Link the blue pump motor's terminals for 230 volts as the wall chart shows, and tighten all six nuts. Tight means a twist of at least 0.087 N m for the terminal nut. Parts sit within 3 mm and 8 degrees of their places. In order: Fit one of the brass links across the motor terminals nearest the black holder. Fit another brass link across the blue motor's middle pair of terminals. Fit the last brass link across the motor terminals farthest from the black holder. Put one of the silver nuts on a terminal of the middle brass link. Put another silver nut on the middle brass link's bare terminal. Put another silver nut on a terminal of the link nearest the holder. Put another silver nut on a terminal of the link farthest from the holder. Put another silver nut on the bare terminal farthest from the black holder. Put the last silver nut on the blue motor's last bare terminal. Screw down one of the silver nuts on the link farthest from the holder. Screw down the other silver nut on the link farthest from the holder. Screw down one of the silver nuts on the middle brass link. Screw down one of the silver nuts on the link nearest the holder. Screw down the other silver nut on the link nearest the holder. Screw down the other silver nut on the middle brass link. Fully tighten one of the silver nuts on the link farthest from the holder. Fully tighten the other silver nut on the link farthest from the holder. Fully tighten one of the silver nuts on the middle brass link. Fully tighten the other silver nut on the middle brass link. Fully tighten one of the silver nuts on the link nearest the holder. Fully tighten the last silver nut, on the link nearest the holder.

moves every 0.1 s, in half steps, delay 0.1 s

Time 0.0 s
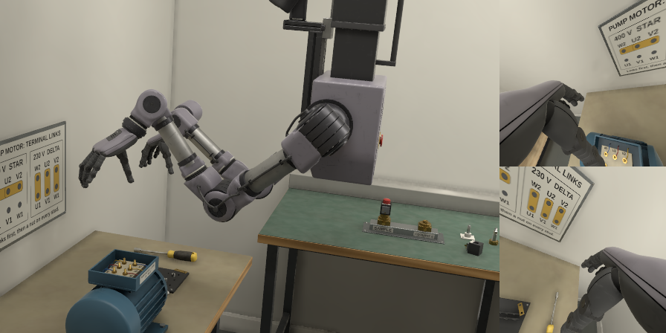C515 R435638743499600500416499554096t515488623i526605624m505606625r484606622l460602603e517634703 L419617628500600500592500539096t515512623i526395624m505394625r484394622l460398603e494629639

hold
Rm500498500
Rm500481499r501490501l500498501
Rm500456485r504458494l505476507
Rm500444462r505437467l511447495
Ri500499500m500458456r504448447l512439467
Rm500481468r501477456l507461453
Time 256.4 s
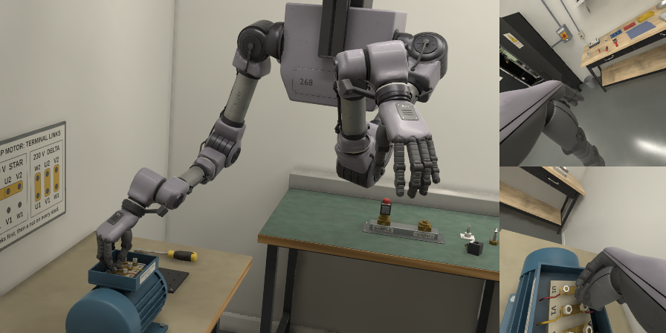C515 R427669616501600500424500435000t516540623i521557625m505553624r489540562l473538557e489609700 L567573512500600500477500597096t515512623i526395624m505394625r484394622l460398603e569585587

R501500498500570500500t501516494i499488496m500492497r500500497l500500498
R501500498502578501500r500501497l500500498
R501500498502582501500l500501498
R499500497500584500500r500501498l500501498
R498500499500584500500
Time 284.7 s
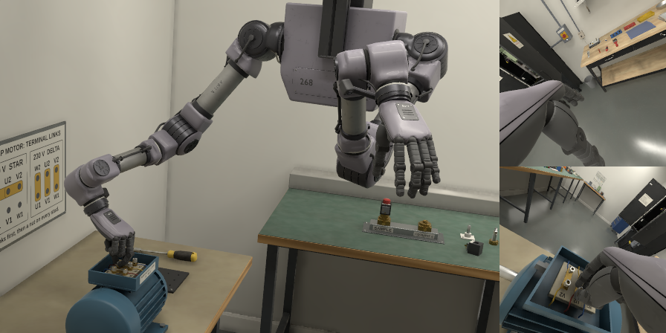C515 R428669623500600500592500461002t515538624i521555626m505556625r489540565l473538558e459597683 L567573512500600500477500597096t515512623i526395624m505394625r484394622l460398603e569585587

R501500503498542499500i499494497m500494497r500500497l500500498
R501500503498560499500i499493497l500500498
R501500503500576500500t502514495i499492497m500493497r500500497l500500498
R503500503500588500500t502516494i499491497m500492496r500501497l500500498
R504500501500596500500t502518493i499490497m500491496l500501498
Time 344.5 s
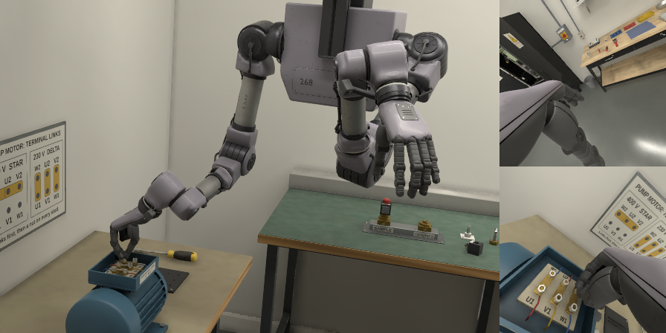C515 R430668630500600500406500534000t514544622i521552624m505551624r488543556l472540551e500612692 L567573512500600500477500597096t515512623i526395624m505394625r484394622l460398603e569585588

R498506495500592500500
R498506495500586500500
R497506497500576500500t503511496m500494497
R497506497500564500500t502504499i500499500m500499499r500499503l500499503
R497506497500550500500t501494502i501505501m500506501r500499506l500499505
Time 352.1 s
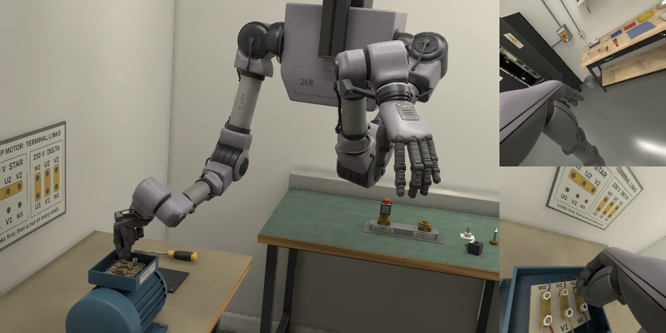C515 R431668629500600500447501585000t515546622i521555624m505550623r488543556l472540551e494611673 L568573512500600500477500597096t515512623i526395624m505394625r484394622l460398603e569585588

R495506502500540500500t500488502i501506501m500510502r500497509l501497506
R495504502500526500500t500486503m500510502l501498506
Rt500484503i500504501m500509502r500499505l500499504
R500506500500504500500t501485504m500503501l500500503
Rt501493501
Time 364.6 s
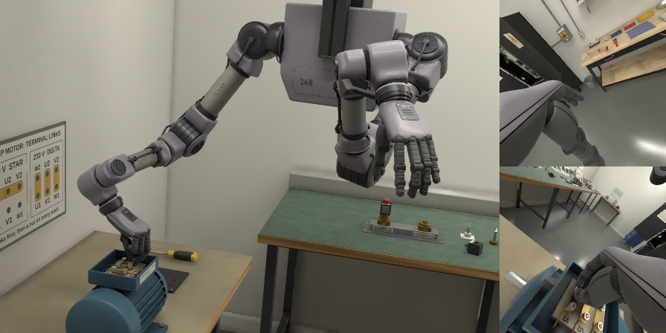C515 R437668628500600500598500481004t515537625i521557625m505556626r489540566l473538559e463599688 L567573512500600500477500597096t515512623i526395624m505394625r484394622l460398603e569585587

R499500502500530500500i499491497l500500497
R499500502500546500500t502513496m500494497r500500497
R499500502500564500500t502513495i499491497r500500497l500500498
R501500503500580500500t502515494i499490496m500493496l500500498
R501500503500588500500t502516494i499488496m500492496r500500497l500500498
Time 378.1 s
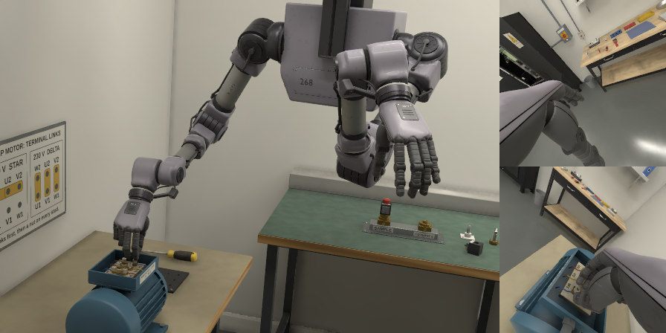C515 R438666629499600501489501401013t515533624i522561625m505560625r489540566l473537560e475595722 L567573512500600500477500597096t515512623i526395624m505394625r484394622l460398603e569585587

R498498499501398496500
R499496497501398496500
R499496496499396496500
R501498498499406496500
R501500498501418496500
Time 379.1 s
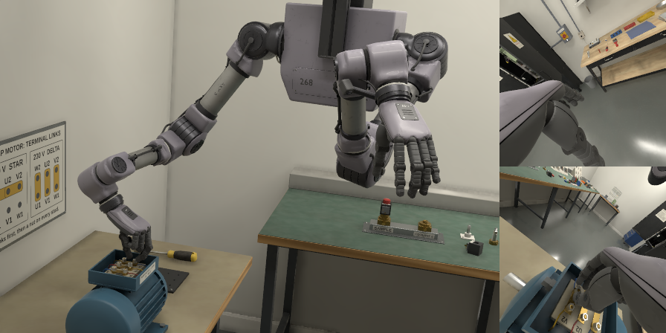C515 R437667628500600499598500482013t515533624i522561625m505560625r489540566l473537560e462599689 L568573512500600500477500597096t515512623i526395624m505394625r484394622l460398603e569585588

R500506500500494500500
Rt500504500i500495500m500495500
Rt500504500i500495500m500495500
R500500500500502500500t500504500i500497500m500501500
Rt500502499i500499499m500499499
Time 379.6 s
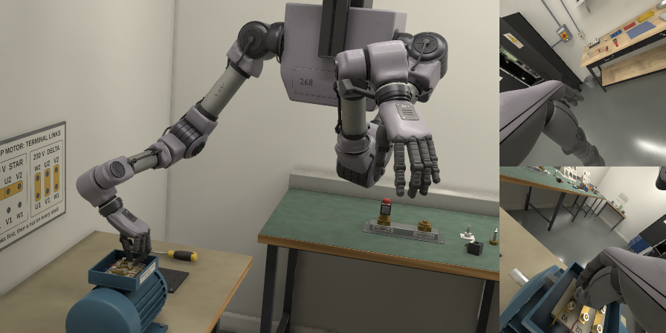C515 R437669628500600500599500489005t515537624i521557626m505556626r489540566l473537560e463600686 L568573512500600500477500597096t515512623i526395624m505394625r484394622l460398603e569585587

R500500500500508500500t501509497i500496498m500496498r500500498l500501498
R500500500500516500500t501514495i499493497m500492497r500500497l500500497
R499500502500530500500t501513495
R501500503500544500500t501513495i499493497r500500497l500500498
R501500503500562500500t502513495i499492497m500493497r500500497l500500498
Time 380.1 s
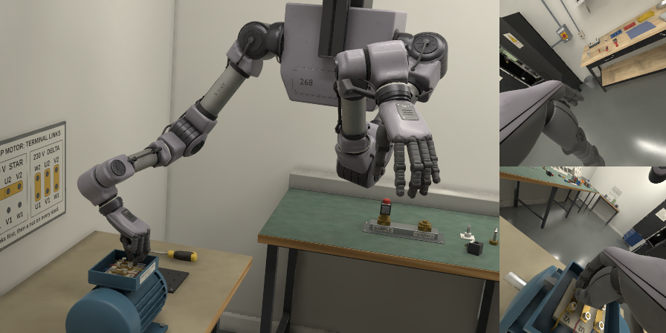C515 R437669629500600500597500476001t515539624i521556625m505555625r489540564l473537557e462599690 L568573512500600500477500597096t515512623i526395624m505394625r484394622l460398603e569585587

R501500503500578500500t502515494i499491497m500492496l500500498
R501500503500588500500t502517494i499490497m500491496r500500497l500500498
R503500503500592500500t502517493m500491495l500501498
R504502501500596500500i499489496r500501497l500501498
R504502501498594499500m500490495l500501498
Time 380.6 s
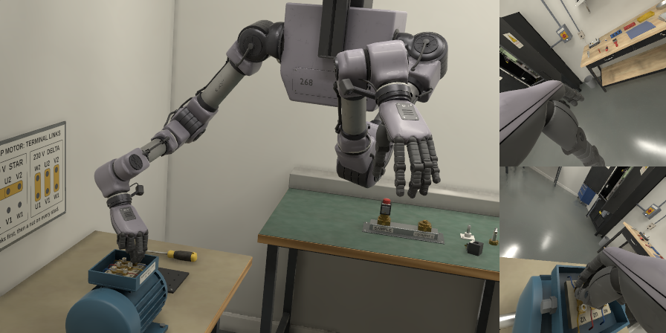C515 R438669629500600501557501418000t515540623i521556626m505555625r489540559l473538554e463593711 L567573512500600500477500597096t515512623i526395624m505394625r484394622l460398603e569585587

R504502499497596501500r500501498l500501498
R504502499499596502500
R503502497500594500500
R503502497500594500500t502516494r500501499l500501499
R503502497499596502500
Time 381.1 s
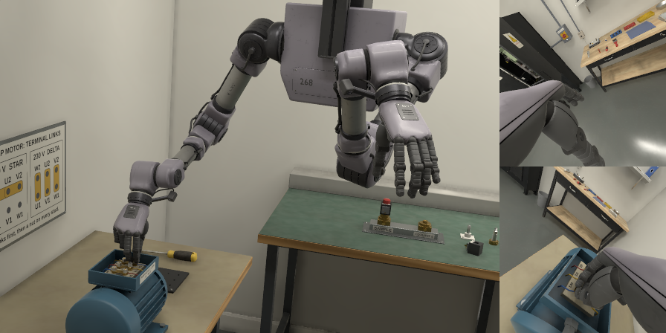C515 R438669629501600500473501404000t515540623i521556626m505554625r488541557l472539552e481598721 L567573512500600500477500597096t515512623i526395624m505394625r484394622l460398603e569585587

R501502496499594502500
R501502496500596500500
R501502496500598500500
R499502496501596503500
R499502496502594501500
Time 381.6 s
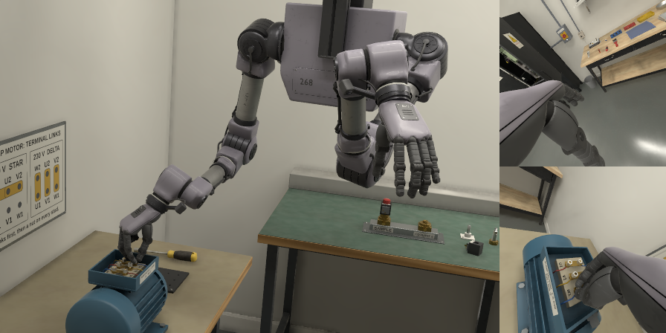C515 R438669628501600500408501461000t516540624i521555625m505554625r488542556l472540551e503609707 L567573512500600500477500597096t515512623i526395624m505394625r484394622l460398603e569585588

R499500496500594500500
R497500497500596500500
R497500497502596501500
R497500497502596501500
R496500499502592501500
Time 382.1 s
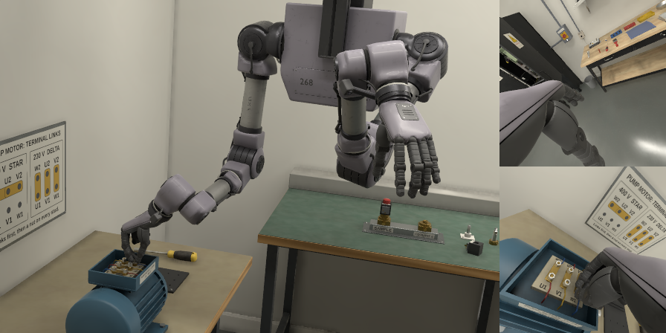C515 R438669628501600500411501546000t516539624i521555625m505553625r488542556l472540551e506613684 L568573512500600500477500597096t515512623i526395624m505394625r484394622l460398603e569585588

R496500499500586500500t501516494i499490496m500493496r500501500
R496500501500572500500t500507498i500496499m500497499
R496500501502558501500t500499500i500501500m500501500r500499500
R497500501502544501500r500499500
R499500502500528500500i500501500
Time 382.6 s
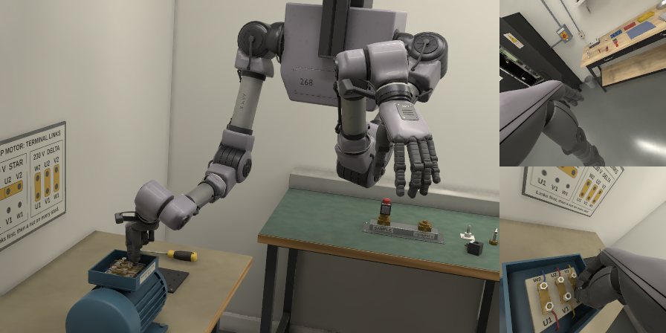C515 R437669628500600500464500593002t515538624i521555626m505554625r488543556l472540551e496611668 L568573512500600500477500597096t515512623i526395624m505394625r484394622l460398603e569585588

R499500502500516500500t501500500i500501500m500501500
Rt501499500i500502500m500502500
Rt501497500i500505500m500505500
Rt501497499
Ri500503500m500502500
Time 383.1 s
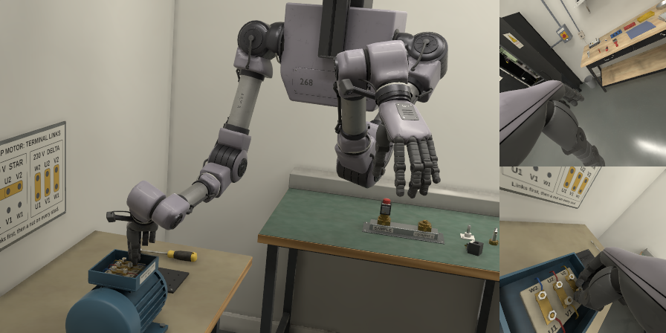C515 R437669628500600500478500597008t515535624i521558625m505557625r488542556l472540551e494611666 L568573512500600500477500597096t515512623i526395624m505394625r484394622l460398603e569585587

Rt500499500m500501500r500499503l500499503
Rm500501500r500499505l500499504
Rt499500501r500498508l500499505
Rr500499506l500499505
Rr500499505l500499504
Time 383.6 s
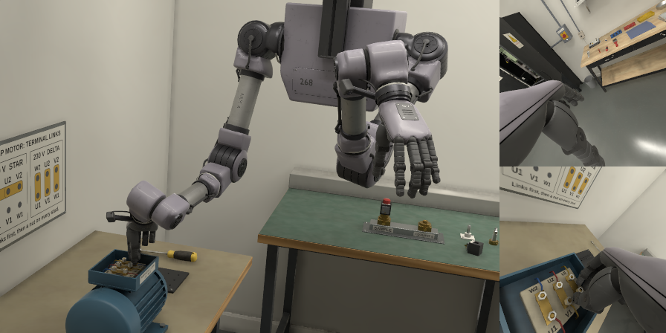C515 R437669628500600500478500597013t516533624i522561625m505560625r489541561l473539555e493611666 L567573512500600500477500597096t515512623i526395624m505394625r484394622l460398603e569585587

Rl500499503
R500496500500498500500
R501490498500492500500
R503488499500480500500
R503488499500468500500
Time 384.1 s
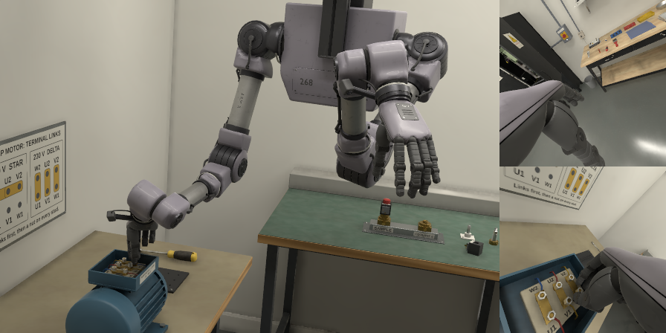C515 R437668628500600500475500597013t515533625i522561625m505561625r489540566l473538559e494611666 L567573512500600500477500597096t515512623i526395624m505394625r484394622l460398603e569585587

R502492501500456500500
R502494501500440500500
R504498501500424500500
R504502501500410500500
R502502501500402500500
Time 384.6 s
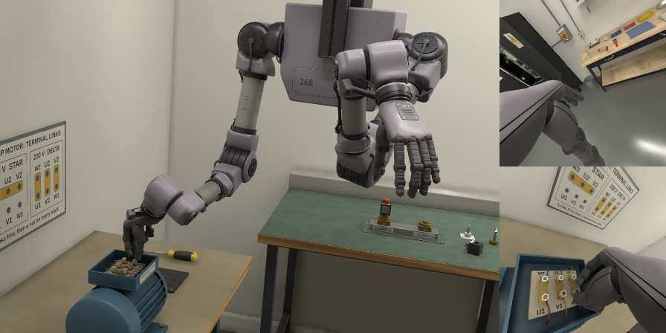C515 R438666628500600500433500574013t515533625i522561625m505561625r489540566l473538559e502613676 L567573512500600500477500597096t515512623i526395624m505394625r484394622l460398603e569585587

R501500503500400500500
R501498503497400501500
R501500503497400501500
R499500504498400499500
R497500503498400499500
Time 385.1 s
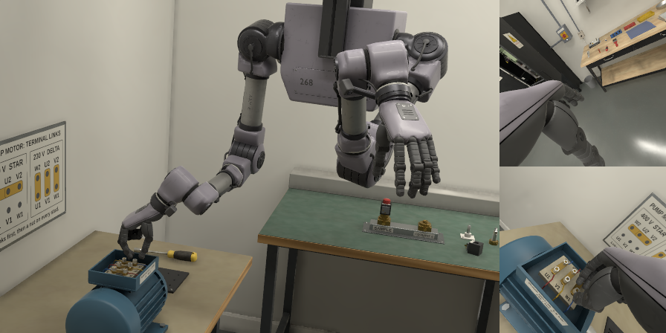C515 R438666628500600501400500492013t515533625i522561625m505561625r489540566l473538559e507612699 L568573512500600500477500597096t515512623i526395624m505394625r484394622l460398603e569585587

R497500501498398499500
R499500502498402499500
R497500501498402499500
R497500503499400497500
R497498501499402497500
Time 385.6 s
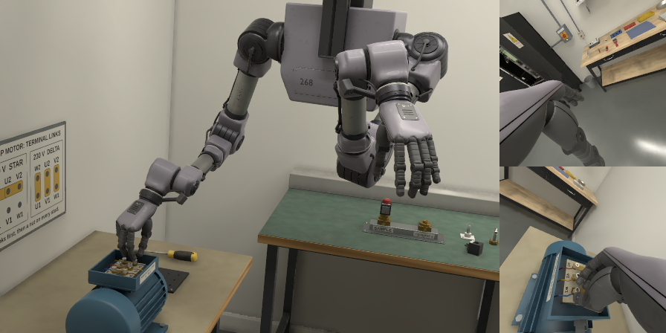C515 R438666629499600501448500415013t515533625i522561625m505561625r489540566l473538559e488602719 L568573512500600500477500597096t515512623i526395624m505394625r484394622l460398603e569585587

R497498501499402497500
R496500501499400496500
R494498498501398496500
R497496497501400496500
R499496497499400496500
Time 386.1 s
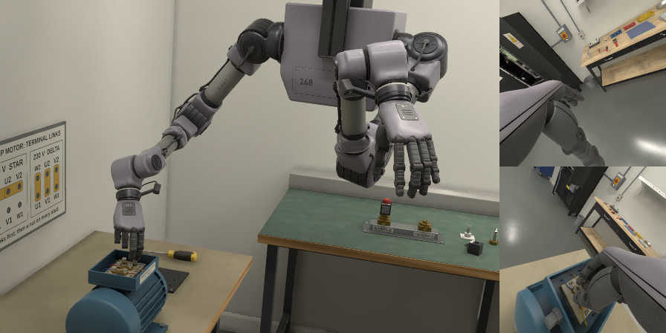C515 R437666629498600501536501407013t515533625i522561625m505561625r489540566l473538559e464591717 L567573512500600500477500597096t515512623i526395624m505394625r484394622l460398603e569585588

R499498497499410496500
R501500496501418498500
R503502499503434499500
R502504501503452497500
R500508500503466499500
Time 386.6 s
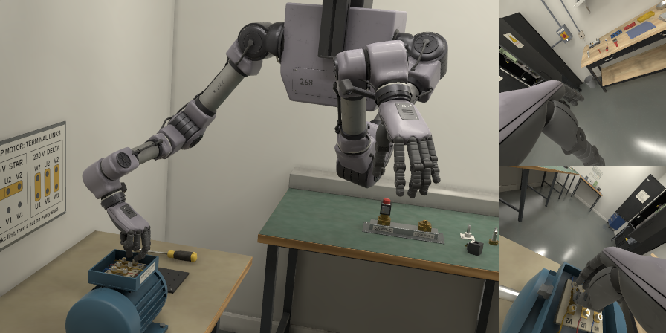C515 R437666628499600499592500461013t515533625i522561625m505561625r489540566l473538559e461597696 L568573512500600500477500597096t515512623i526395624m505394625r484394622l460398603e569585588

R500510500502476501500t500501500i500499500
R502510501501486498500t500505500i500496500m500497500
R500506500501494498500t500506500i499494500m500495500
Rt500506500i499494500
R500502500t500506500i499494500m500495500
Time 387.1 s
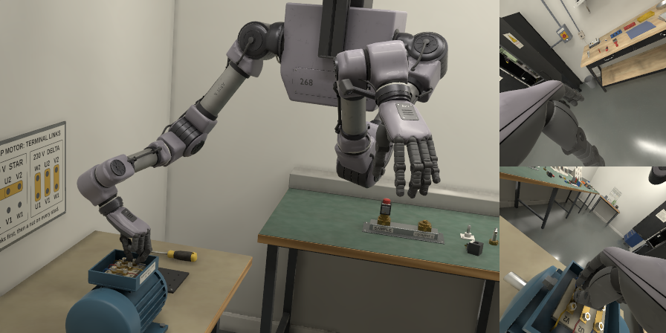C515 R437669628500600500598500481007t515536625i521558626m505558625r489540566l473538559e463599688 L567573512500600500477500597096t515512623i526395624m505394625r484394622l460398603e569585588

Rt500503499i500498499m500499500
Rt501510496i500495498m500496498r500500499l500500499
R500500500500506500500t502517493i499491496m500493496r500500497l500500497
R500500500500514500500t503521491i499489495m500491495
R502500501500528500500r500500497
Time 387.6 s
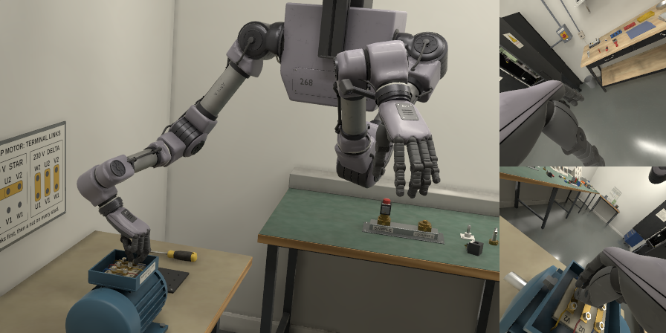C515 R437669629500600500598500479002t515539624i521556626m505556625r489540565l473538558e463599688 L567573512500600500477500597096t515512623i526395624m505394625r484394622l460398603e569585587

R502500501500542500500r500500497l500500498
R501500503500560500500t502518493i499491497l500500498
R501500503500574500500t502515494i499492497m500493497r500500497l500500498
R504500501500584500500t502517493i499490496m500492496r500501497l500501498
R504500501500590500500t502519493i499489496m500491496l500501498
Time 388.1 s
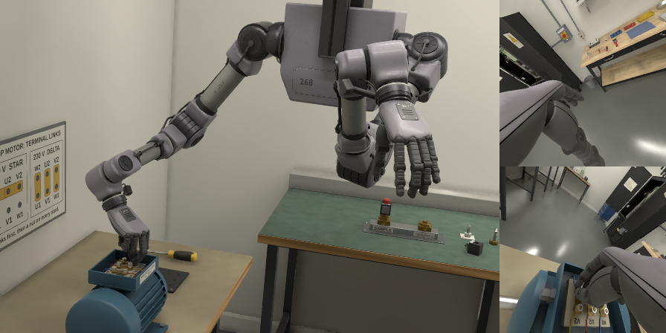C515 R437669629500600500578500438000t515540624i521556625m505556625r489540560l473538554e461595703 L567573512500600500477500597096t515512623i526395624m505394625r484394622l460398603e569585587

R504502501499594502500r500501498l500501498
R503502499499592502500r500501498l500501498
R503500499498594499500
R503502499498594499500
R503502497500594500500t503519492r500502499l500501499
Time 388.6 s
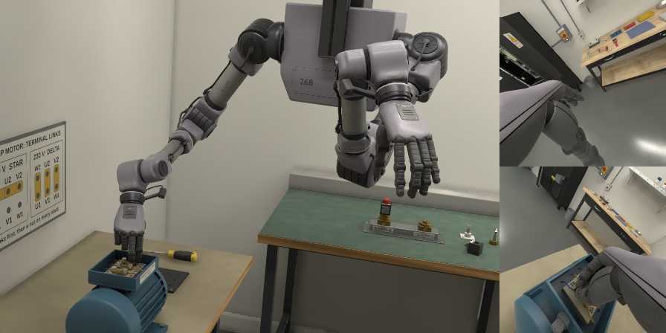C515 R438669629500600500505500400000t514540624i521555625m505556625r488541557l472539551e472594720 L568573512500600500477500597096t515512623i526395624m505394625r484394622l460398603e569585587

R501502496501594503500
R501502496501592503500
R499502496499594502500
R499502496500594500500
R499502496502594501500
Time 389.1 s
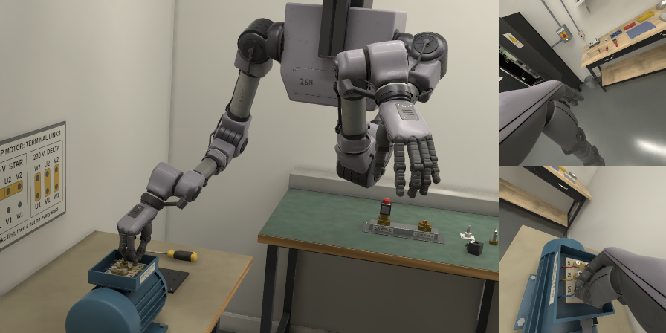C515 R439669628500600500426500432000t514541624i521555625m505555625r488543556l472540550e496606715 L568573512500600500477500597096t515512623i526395624m505394625r484394622l460398603e569585587

R498502495502594501500
R498502495502594501500
R497502497502592501500
R497502497501592503500
R497502497501594503500
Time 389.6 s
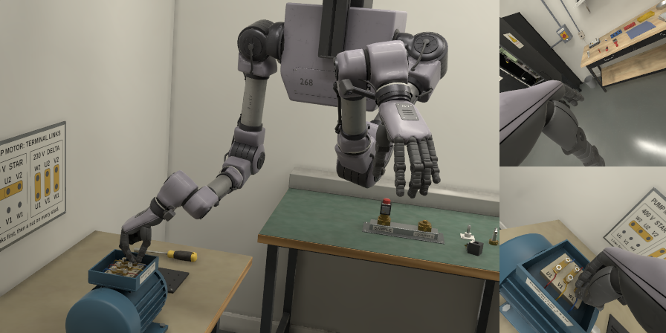C515 R438669627501600500401501512000t514540624i521555625m505555625r488543556l472540550e507613693 L568573512500600500477500597096t515512623i526395624m505394625r484394622l460398603e569585588

R494502498500596500500
R494502498500592500500
R496500501502584501500t503518492i499491496
R496500501503572499500t501509497i500496498m500496498
R497500503501560498500t501500500i500501500m500499500
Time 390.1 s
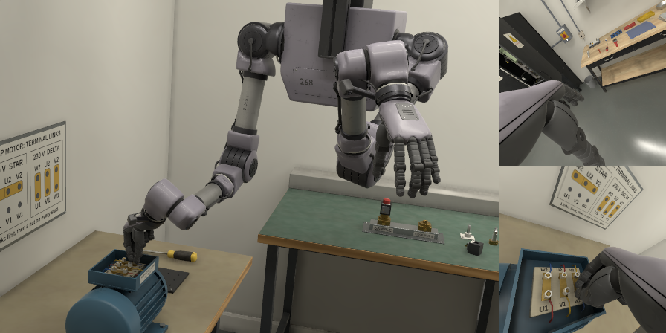C515 R438669627500600499443500582000t514540624i521555625m505556625r488543556l472540550e500613672 L568573512500600500477500597096t515512623i526395624m505394625r484394622l460398603e569585588

R497500503500544500500t500499500m500501500
R499500502502530501500i500501500
R499500502502516501500t500500499i500501500m500501500
Rt501500500i500502500m500502500
R499500502501502498500t501496500i501506500m500505500r500499501l500500501
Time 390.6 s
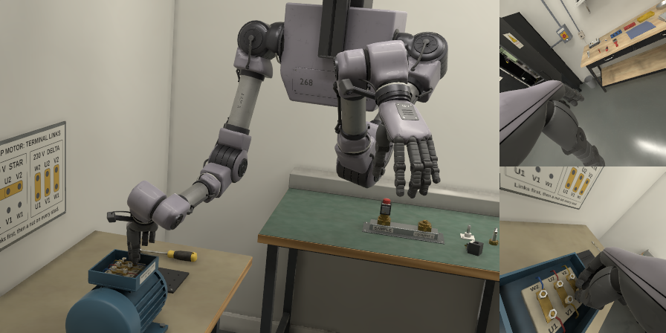C515 R437669627500600500477500597005t514537624i521556625m505557626r488543556l472540550e494611666 L567573512500600500477500597096t515512623i526395624m505394625r484394622l460398603e569585587

R500500500t501496500m500506500r500498505l500499504
Rt501496500i500503500m500503500r500497506l501498506
Rt501498500m500499500r500498507l501498506
Rm500498500r500499505l500499504
Rm500499500r500500504l500499503
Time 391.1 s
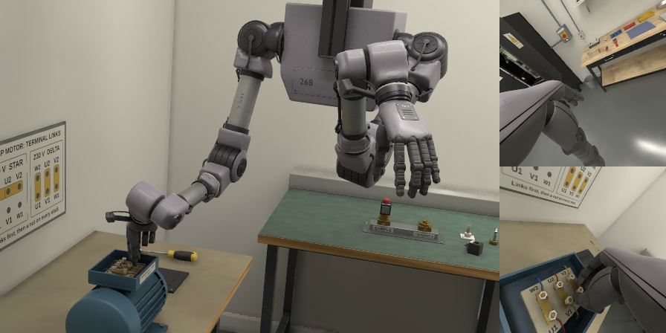C515 R437669628500600500478500598014t515532624i522561625m505562625r489540562l473538556e493610666 L568573512500600500477500597096t515512623i526395624m505394625r484394622l460398603e569585587

hold
hold
Rr500500501l500500501
R500496500500496500500
R502490501500492500500
R502488501500482500500
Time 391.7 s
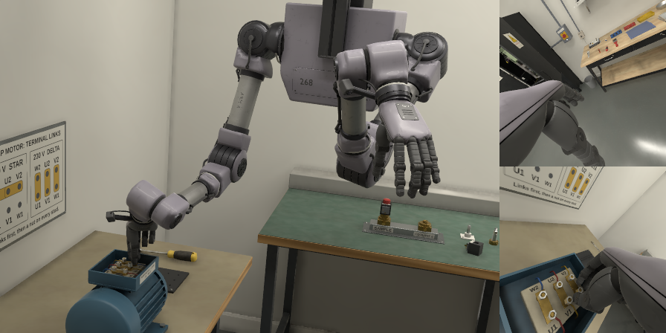C515 R437668628500600500476500597014t515532624i522561625m505561626r489540566l473537560e493611666 L567573512500600500477500597096t515512623i526395624m505394625r484394622l460398603e569585587

R500488500500470500500
R503492499500456500500
R504496499500438500500
R504498499499420502500
R504500501499404502500
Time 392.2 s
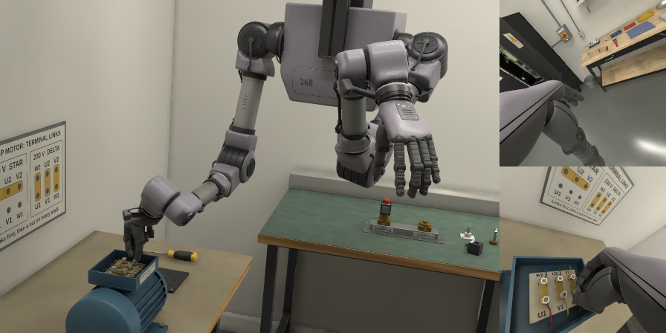C515 R438666627501600500439500579014t515532624i522561625m505561626r489540566l473537560e499612672 L567573512500600500477500597096t515512623i526395624m505394625r484394622l460398603e569585587

R503500503500396500500
R501500504500392500500
R499500504497392501500
R499500502498394499500
R499500502498392499500
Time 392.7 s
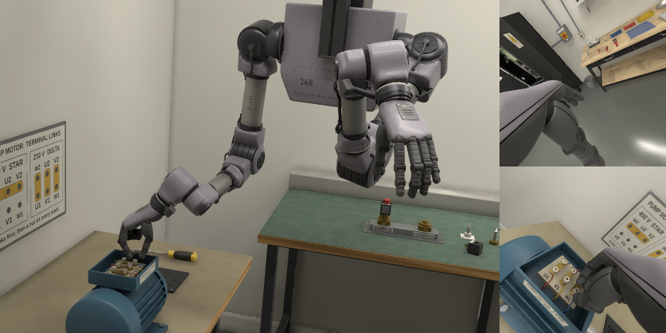C515 R438666628500600501400500494014t515532624i522561625m505561626r489540566l473537560e507612696 L568573512500600500477500597096t515512623i526395624m505394625r484394622l460398603e569585587

R499500502496394499500
R499500504496392499500
R497498503498392499500
R496498501498394499500
R496498501499396497500
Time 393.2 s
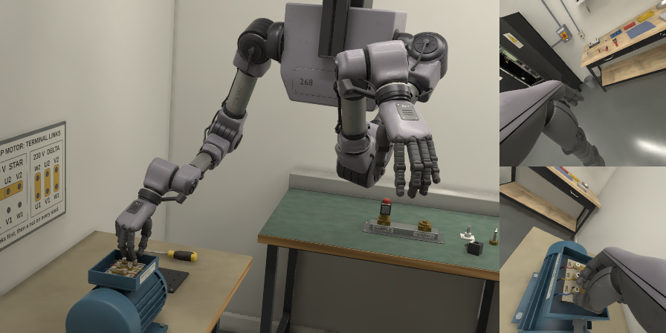C515 R438666629499600501452500412014t515532624i522561625m505561626r489540566l473537560e490602719 L567573512500600500477500597096t515512623i526395624m505394625r484394622l460398603e569585587

R496500501499398497500
R496500501499398497500
R496498499499400496500
R497496497501394496500
R498496495501398498500
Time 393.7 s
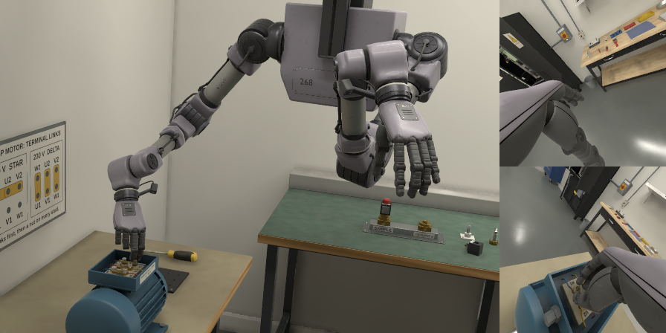C515 R437666629499600500544501410014t515532624i522561625m505561626r489540566l473537560e464591717 L567573512500600500477500597096t515512623i526395624m505394625r484394622l460398603e569585587

R501498496499410496500
R503500499501424496500
R501504498501442498500
R503508499501458498500
R502510501503474499500
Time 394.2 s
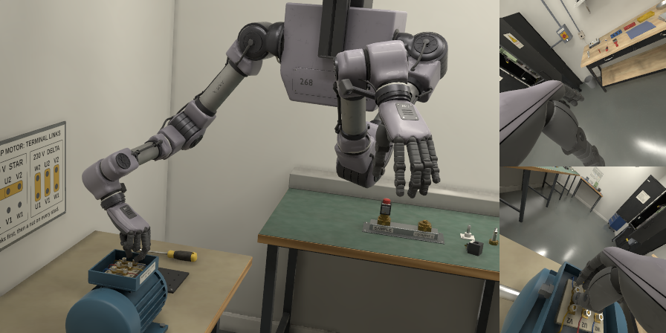C515 R437667628499600499592500461014t515532624i522561625m505561626r489540566l473537560e461596697 L567573512500600500477500597096t515512623i526395624m505394625r484394622l460398603e569585588

R499510502503484499500t500503500i500497500m500497500
R500508500503492499500t500505500i500495500m500494500
hold
R500502500500500500500t500505500i500495500m500494500
Rt499500500i500499500m500494500
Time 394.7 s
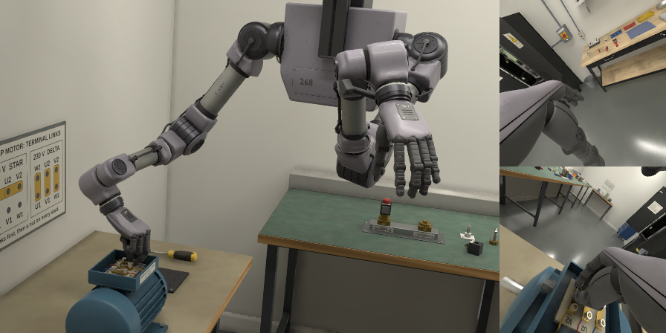C515 R438669628500600500596500471006t515536625i521557626m505556626r489540566l473537560e462599691 L568573512500600500477500597096t515512623i526395624m505394625r484394622l460398603e569585587

Rt500506498i500496499m500497498r500500499l500500499
R499500502500504500500t501513495i499492497m500495496r500500497l500500498
R499500502500512500500t502520492i499489496m500492495l500500497
R499500502500524500500t502514495i499492497m500494497r500500497
R501500503500540500500t502511496r500500497l500500498
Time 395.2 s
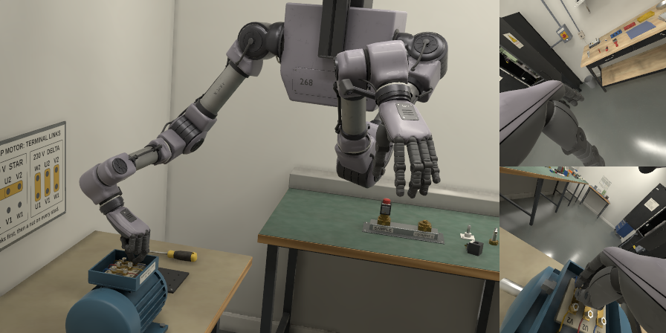C515 R437669628500600500594500465000t515539623i521556625m505554625r489540563l473537557e462598692 L567573512500600500477500597096t515512623i526395624m505394625r484394622l460398603e569585587

R501500503500556500500m500494497l500500498
R501502503500574500500t502513495i499492496m500493496r500500497l500500498
R501502503500588500500t502515494i499491496m500492496r500500497l500500498
R503500503500594500500t502515494i499490496l500501498
R504500501500596500500t501515494i499489496m500492496r500501497l500501498
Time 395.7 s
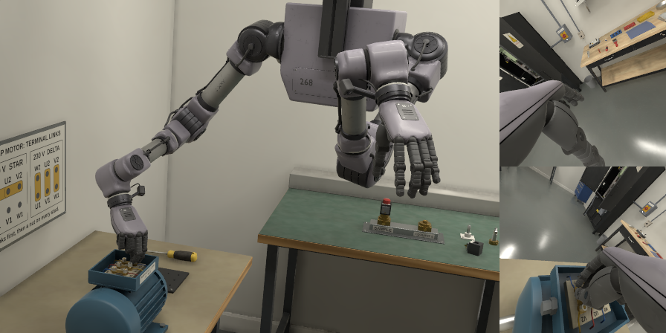C515 R438669629500600501554501416000t516540623i521556625m505554625r489540559l473537554e462594709 L567573512500600500477500597096t515512623i526395624m505394625r484394622l460398603e569585587

R504502501500598500500l500501498
R504502499497598501500t501512496l500501498
R504506499499596502500i499493497m500495497r500502499
R504506499500596500500t502510496m500497498l500501499
R504506499500600500500t502511496i500494498m500496498
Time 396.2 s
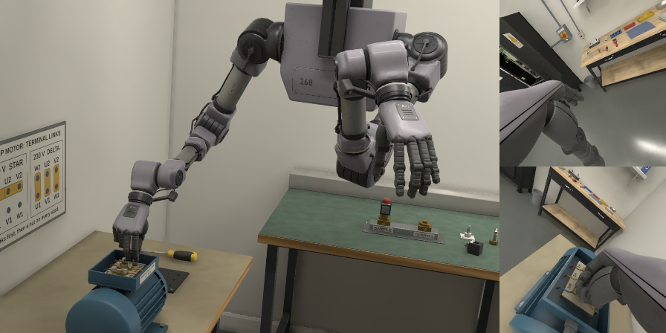C515 R438668628500600500468500405000t515545622i521553624m505549623r488542556l472539551e479598721 L567573512500600500477500597096t515512623i526395624m505394625r484394622l460398603e569585587

R505506498500600500500t502511495
R503506497502598501500l500501500
R504506495502598501500
R502506494502598501500
R502506494500598500500
